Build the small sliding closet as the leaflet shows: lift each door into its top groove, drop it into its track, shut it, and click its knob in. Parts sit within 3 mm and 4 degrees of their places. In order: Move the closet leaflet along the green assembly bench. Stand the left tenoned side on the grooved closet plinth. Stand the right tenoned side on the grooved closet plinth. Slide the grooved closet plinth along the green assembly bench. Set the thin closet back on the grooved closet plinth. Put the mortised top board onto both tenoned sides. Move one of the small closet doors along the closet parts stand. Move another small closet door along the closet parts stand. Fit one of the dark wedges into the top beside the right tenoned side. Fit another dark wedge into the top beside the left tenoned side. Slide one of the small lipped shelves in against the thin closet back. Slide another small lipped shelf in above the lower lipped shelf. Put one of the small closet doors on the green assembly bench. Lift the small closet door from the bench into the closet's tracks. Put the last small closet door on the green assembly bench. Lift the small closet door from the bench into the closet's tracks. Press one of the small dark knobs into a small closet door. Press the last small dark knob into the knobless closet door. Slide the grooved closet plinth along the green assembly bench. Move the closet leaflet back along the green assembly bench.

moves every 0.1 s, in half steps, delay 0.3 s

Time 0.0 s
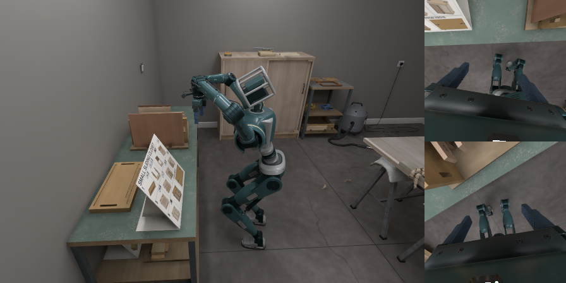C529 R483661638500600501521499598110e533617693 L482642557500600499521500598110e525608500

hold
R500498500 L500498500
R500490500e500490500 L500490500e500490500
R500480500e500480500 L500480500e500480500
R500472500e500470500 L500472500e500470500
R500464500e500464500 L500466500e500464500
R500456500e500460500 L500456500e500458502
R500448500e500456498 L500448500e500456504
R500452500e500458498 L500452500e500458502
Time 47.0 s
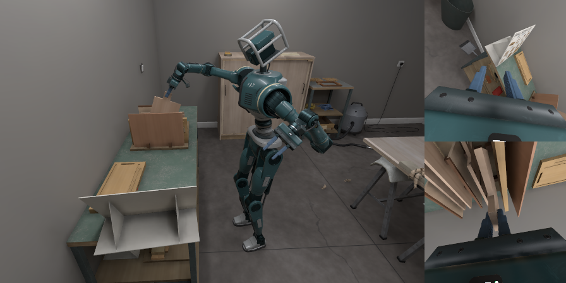C529 R424626620448585496508501400012e491598686 L558632447427561469434450556040e638649502

hold
hold
R500498500500500500500
hold
hold
R502458501500500500500
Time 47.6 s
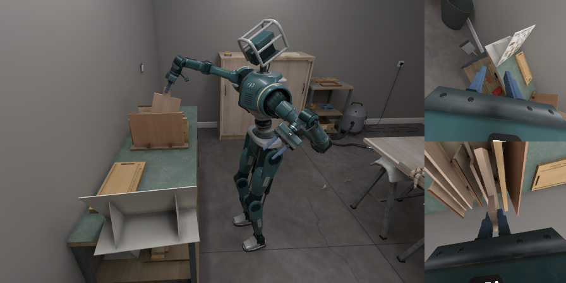C529 R424621620452588496508500400012e490594683 L558632447427561469434450556040e638649502

R504416501501500498500
R503402499
R503404499
R501404498e502450473
R501406498e503448470
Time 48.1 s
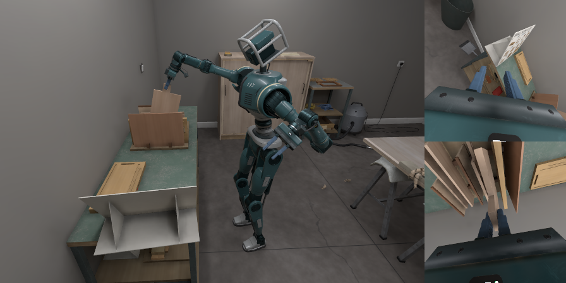C529 R425610621454589497508501400012e489588679 L558632447427561469434450556040e638649502

R501404498e504452468
R501406498499498504500e504452466
R500410500e507452464
R500418500e508454461
R500446500
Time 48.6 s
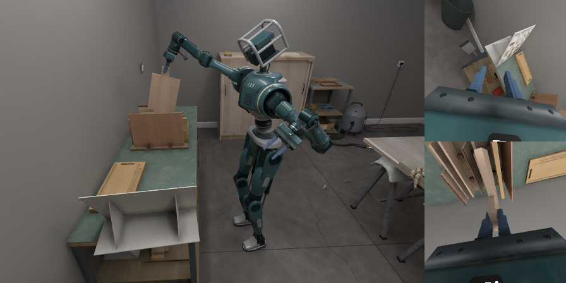C529 R425583620454589497508501400012e490574670 L558632447427561469434450556040e638649502

R500476500
hold
hold
R501498498
hold
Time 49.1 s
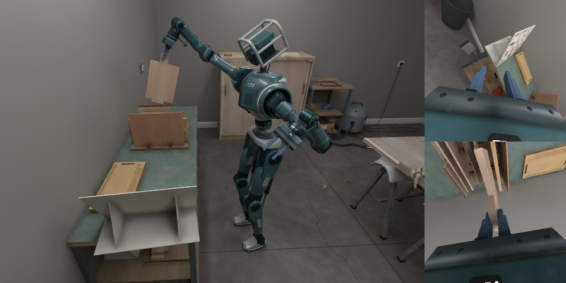C529 R425569620453588496508501400012e491568664 L558632447427561469434449556040e639649502

hold
hold
B501501500
B502506502
B505512504
B507519506
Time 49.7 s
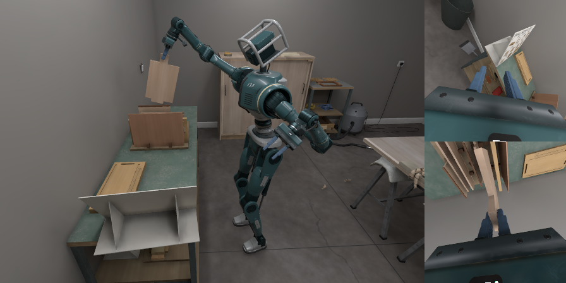C529 R425569620453588496508501400012e491568664 L558632447427561469434450556040e638649502

B509525508
B511529510
B512531510
B513533511
B513534511
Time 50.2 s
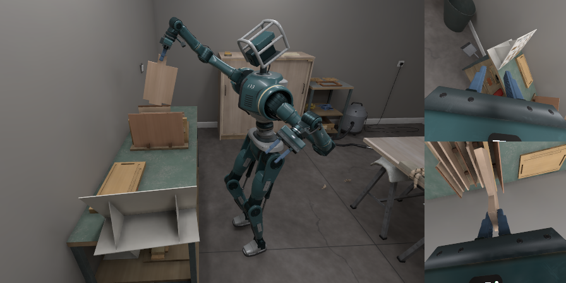C529 R423569609453588496510500401012e488568654 L559631439427561468433450555040e639649494

B512533511
B511531510
B510527509
B508522507
B506516505
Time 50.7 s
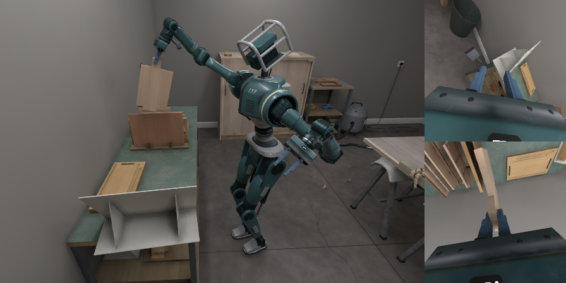C529 R420569583453588494514501401012e483568631 L563632418429561465431449552040e640649478

B504510503
B502505502
B502504502
B504509503
B508516505
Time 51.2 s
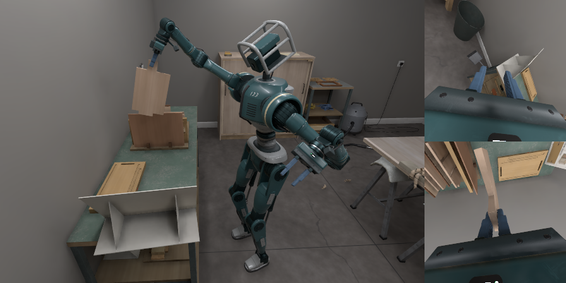C529 R419569567454588493517501401012e481568616 L566632406430561463430449550040e642649467

B512522507
B514527509
B515531510
B516533511
B517534512
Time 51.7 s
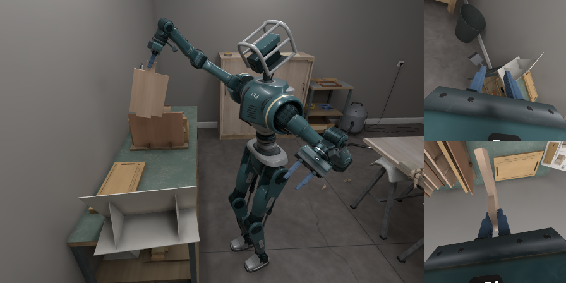C529 R417569558454588492518500402012e479568608 L567631399430561462429450549040e642649461

B517533511
B515531510
B513527509
B511523508
B509517506
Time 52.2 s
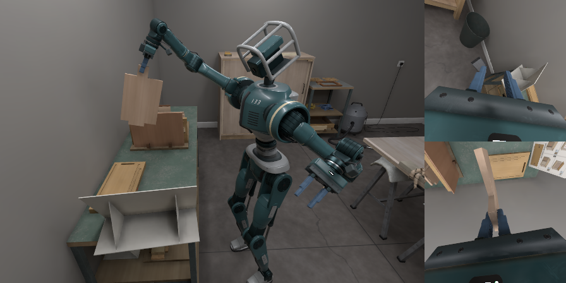C529 R414569531454588490523501403012e474568584 L571632378432561459427449546040e643649444

B506511504
hold
B502504501
B505509503
B510517506
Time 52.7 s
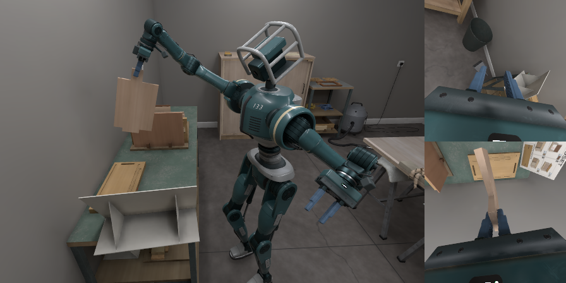C529 R413569513454588489525501403012e471568568 L573632366433561457426449544040e644649433

B514523508
B517528510
B518531511
B520533511
B520534511
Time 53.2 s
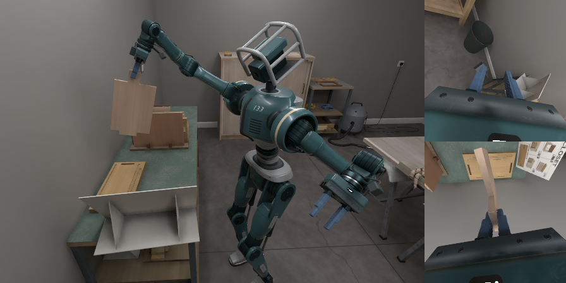C529 R412569503455588488527500404012e469568559 L575632358434561456425450543040e644649427

B519532511
B517529511
B515525509
B512520507
B508514505
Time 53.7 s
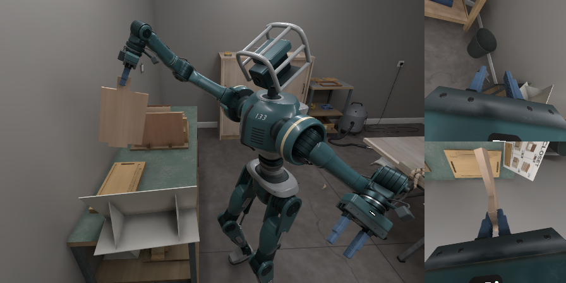C529 R410569475455588486531501405012e465568533 L579632337436561453423449540040e645649409

B504507502
B502503501
B505506503
B510514506
B516522508
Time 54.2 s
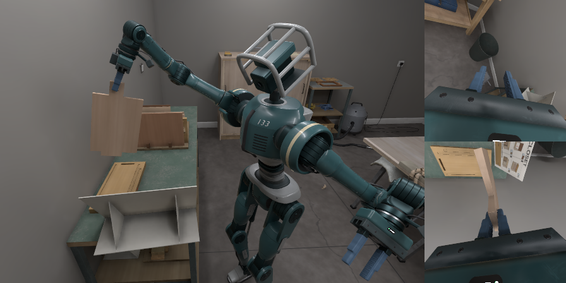C529 R409569460455588485533501406012e463568519 L581632326437561452422449538040e646649399

B520527510
B522531512
B523532513
B524533513
B523532512
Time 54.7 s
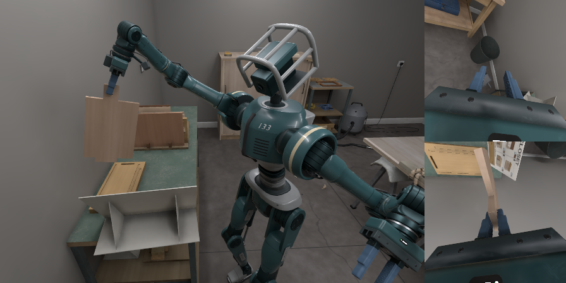C529 R408569446456588484535501406012e460568506 L583632316438561450422450536040e646649391

R500498500 B521529511
B518524509
B513518507
B508512505
hold
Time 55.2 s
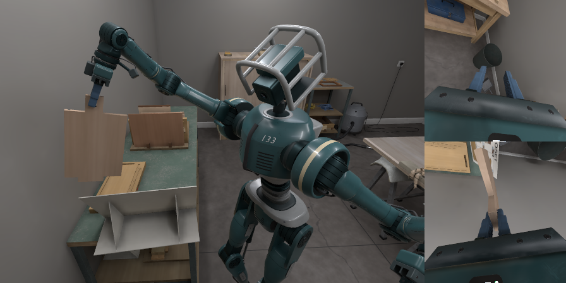C529 R407569417457588482540501408012e456568480 L588632295441561447420449532040e647649373

hold
hold
hold
hold
R485530526502506494500
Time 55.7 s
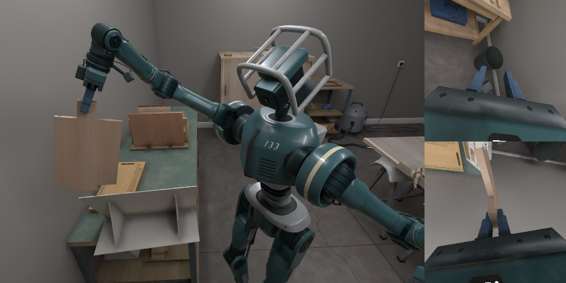C529 R407569408457588481541501409012e454568471 L590632289441561447419449531040e648649367

R467562558501510488500
R456576569502512487500
R459574564504512488500
R462574557504512491500
R462574554502512494500
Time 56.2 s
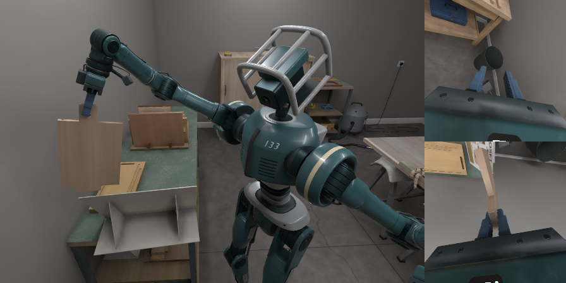C529 R403576414460590483538500407012e452572476 L590632289441561447419449531040e648649368

R461578556502512494500e496536542
R461580556502512494500
R460580553502514494500
R462578551502514494500
R462578551503514492500
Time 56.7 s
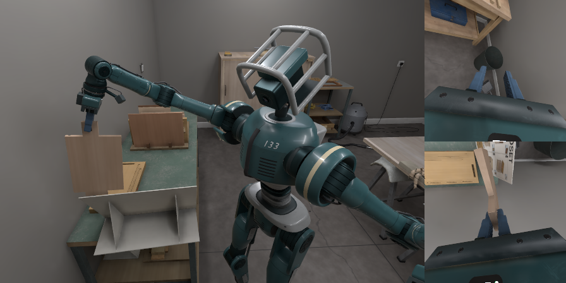C529 R390600432467594491526499403012e449586490 L589632289441561446419449531040e648649368

R460578553503516490500
R464574548501516488500
R468568543501514488500
R480542527502508494500
R492516511501504498500
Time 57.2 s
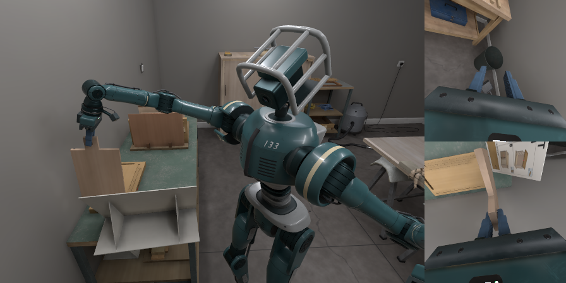C529 R379622446473596497512500401012e448595493 L589632289441561446419450531040e648649368

R499500504
hold
R500498500
hold
hold
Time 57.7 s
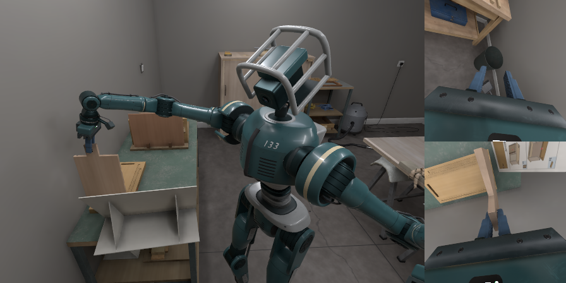C529 R375630451477597499506500400012e448597493 L590632289441561446419450531040e648649368

hold
E493500
E471500
E439500
E406500
R503498499501500498500 E379500
E365500
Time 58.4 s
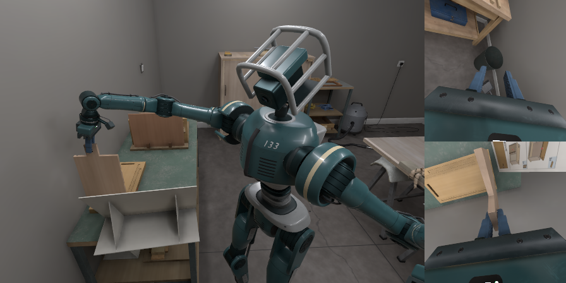C529 R375630451477597499506500400012e448597493 L589632289441561446419450531040e648649368

R500498500 E364500
E378500
E405500
E439500
hold
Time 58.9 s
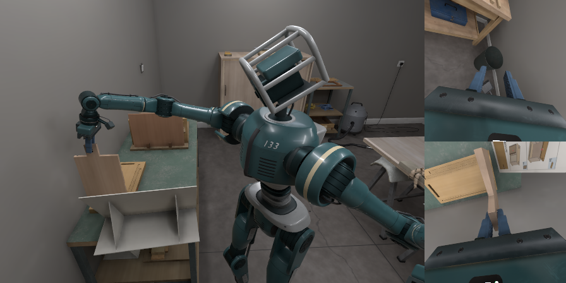C529 R375631451478598499506501400012e448597492 L589632289441561446419450531040e648649368

hold
hold
hold
hold
hold
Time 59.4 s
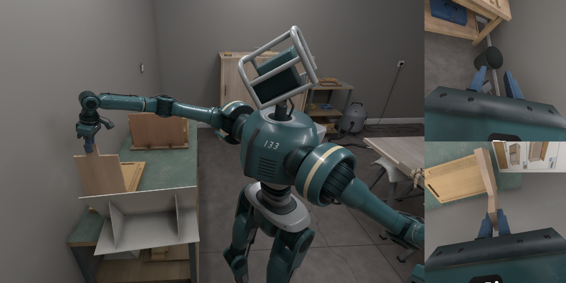C529 R375631451478598499506501400012e448597492 L589632289441561446419450531040e648649368

R499508503
R498520505e504502509
R497524508
R498520505502500499500
R499514503
hold
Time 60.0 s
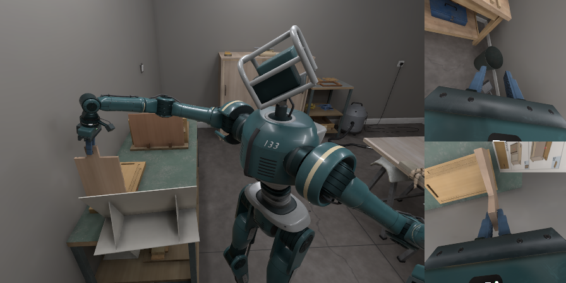C529 R375634452478598499506501400012e448597493 L589632289441561446419450531040e648649368

R500500500
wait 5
R503496501
hold
hold
hold
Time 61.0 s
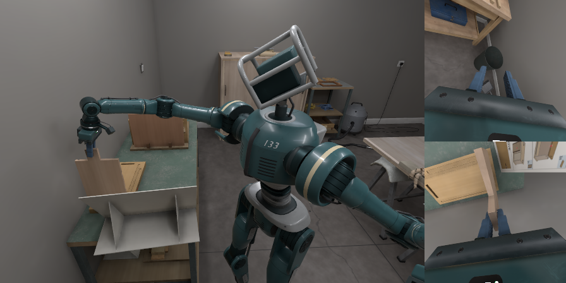C529 R374637453478598500506501400012e448598493 L589632289441561446419450531040e648649368

R499498503
R499500503
R498504501
R500508500
R500508500
R500508500
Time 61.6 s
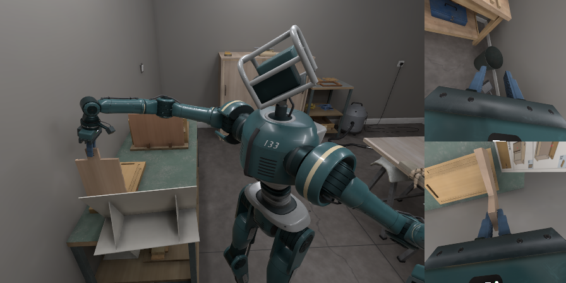C529 R374636453478598500506501400012e448598493 L589632289441561446419450531040e648649368

hold
R502500499
hold
hold
hold
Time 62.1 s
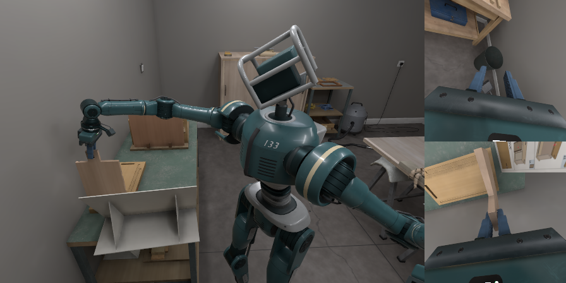C529 R374639453478598500506501400012e448599494 L589632289441561446419450531040e648649368

R500504500
R501508502
R503510501
R502510499
R500508500
R500510500500500500510
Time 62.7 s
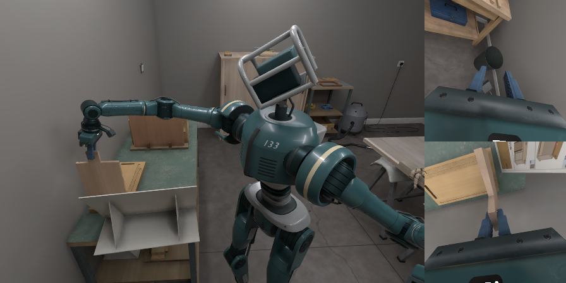C529 R374640453478598500506501400012e448600494 L589632289441561446419450531040e648649368

R502506499500500500509
hold
hold
hold
hold
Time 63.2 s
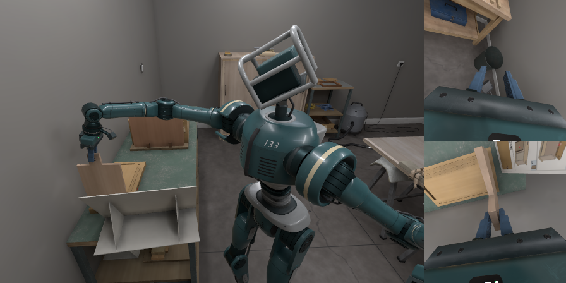C529 R374643453478598500506501400021e448601495 L590632289441561446419449531040e648649368

hold
hold
hold
hold
R504480500500500500511
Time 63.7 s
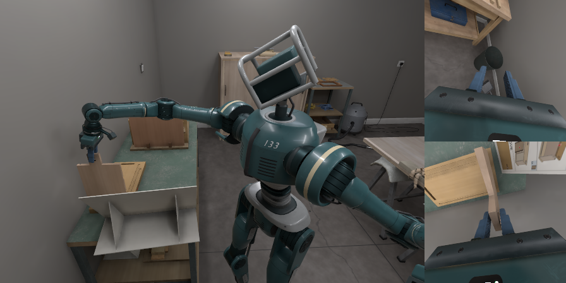C529 R374643453478598500506501400021e448601495 L590632289441561446419449531040e648649368

R509456501
R513430501
R513412501
R508408499
R504416499
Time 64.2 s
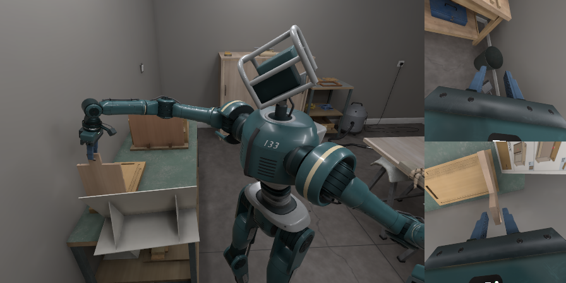C529 R376636453478598500506501400032e448600495 L590632289441561446419450531040e648649368

R500446500
R500476500
hold
R498500501
R500500500
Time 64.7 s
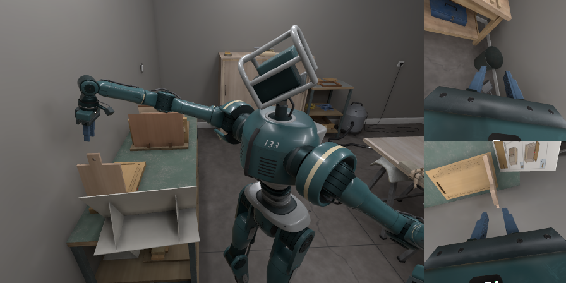C529 R377616453478598500506501400032e448591491 L590632289441561446419449531040e648649368

hold
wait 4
R498502501
hold
hold
hold
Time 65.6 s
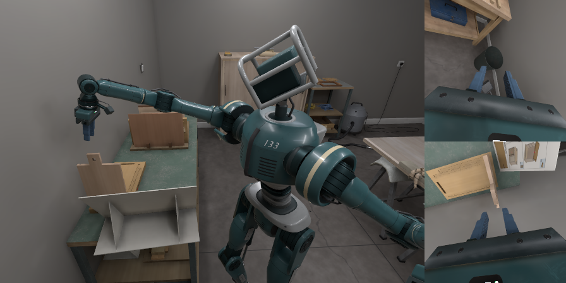C529 R377616453478598500506501400032e448590490 L590632289441561446419449531040e648649368

B499498497
B496492487
B492484474
B489477463
B487473456
B486471453
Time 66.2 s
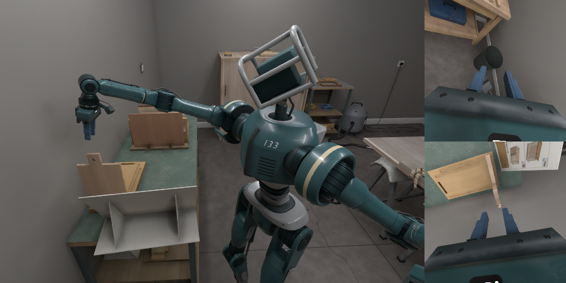C529 R377616457478598501504502400032e449590494 L587632290440561448420449532040e646649368

B486472454
B488476460
B491482470
B495490483
B499496493
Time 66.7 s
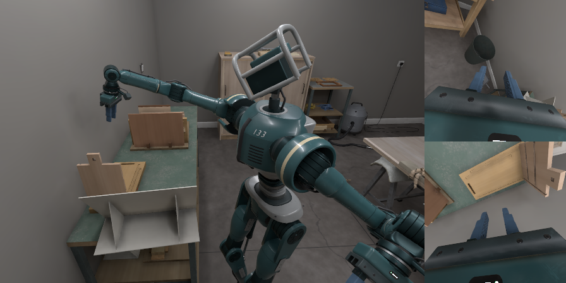C529 R383616504478598504488501401032e459590527 L563632305433561458426450545040e634649371

B499494490
B497486478
B495478466
B494473459
B493470456
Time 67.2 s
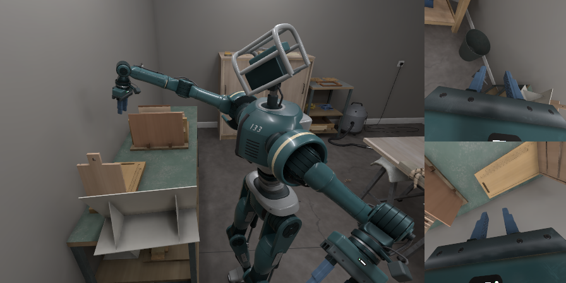C529 R387616522479598506481502402032e466590542 L553632311430561463430449550040e628649373

B493470455
B494473459
B496479467
B497486479
B499494491
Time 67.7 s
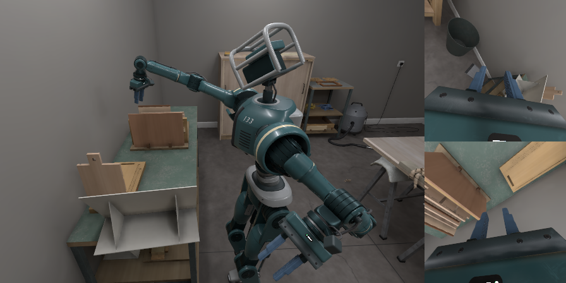C529 R399616564480598509466501406032e479590570 L530632330425561474438449560040e614649379

B500496493
B500491485
B500482474
B501475464
B501470458
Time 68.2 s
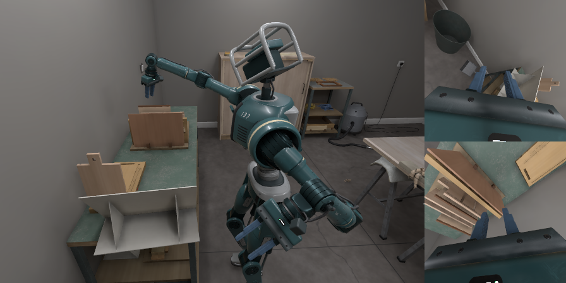C529 R407616583480598510459501409032e487590584 L519632340423561480443449565040e607649383

B500469456
B500471458
B500475463
B500481471
B500488481
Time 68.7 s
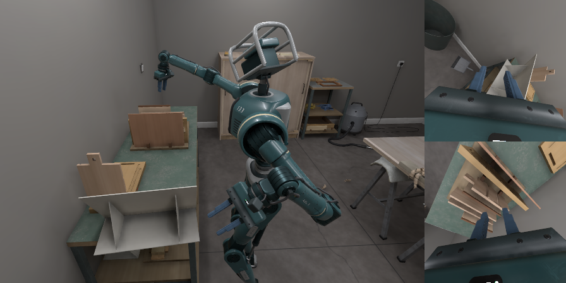C529 R422616617482598513447501415032e501590606 L500632361421561490452450572040e593649391

hold
hold
hold
hold
hold
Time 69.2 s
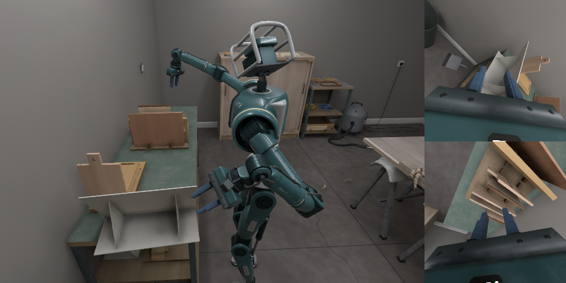C529 R435616639483598514439501421032e513590621 L489631376421561498459450576040e584649397

hold
hold
hold
B500498502
B498492506
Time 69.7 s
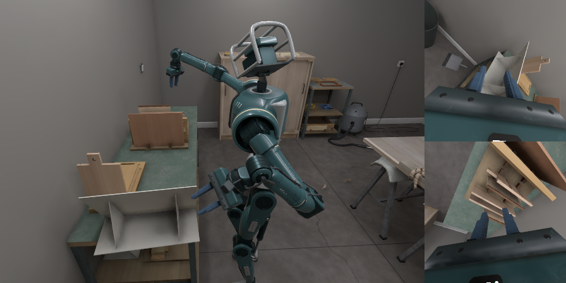C529 R435616638483598514439501420032e513590620 L489632376421561498459450576040e584649397

B497484511
B496477516
B495472520
B495469522
B495469521
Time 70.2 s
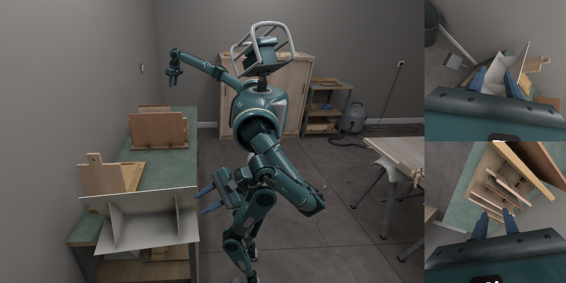C529 R433616639483598514441502419032e512590622 L492632377421561496458449575040e587649401

B495472520
B496476517
B497482513
B498489508
B499496504
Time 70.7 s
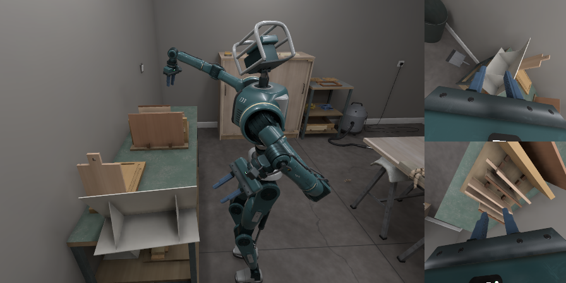C529 R427616645482598513447501415032e507590634 L507631388421561490452450572040e599649419

B498495504
B496488509
B494479515
B492473519
B490470521
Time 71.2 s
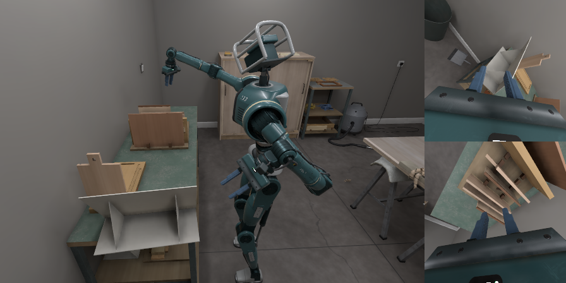C529 R425616646482598512450502413032e505590638 L512632392422561488450449570040e604649426

B490470522
B491471522
B493474519
B494480514
B496488509
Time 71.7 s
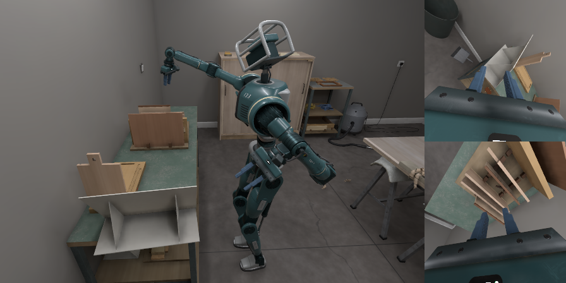C529 R421616650481598511456501410032e501590647 L527632403423561482445449566040e616649443

B498495504
B498495504
B495489509
B491480516
B488473521
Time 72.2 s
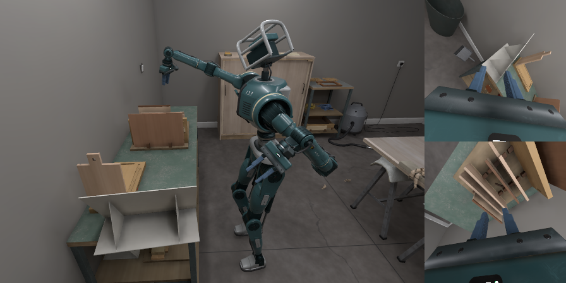C529 R418616652480598510461501408032e498590653 L536632411424561478442450564040e622649455

B486469524
B486470524
B487473522
B490477519
B493483513
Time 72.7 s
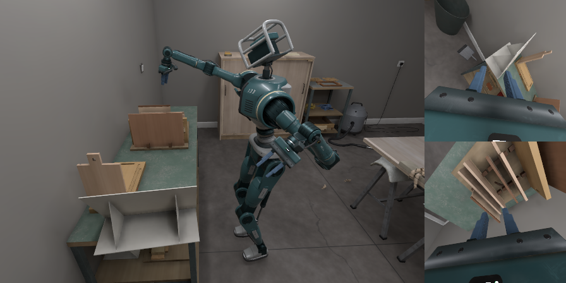C529 R416616654480598509467501406032e495590660 L548632420425561473438449560040e632649470

B496491506
hold
hold
hold
hold
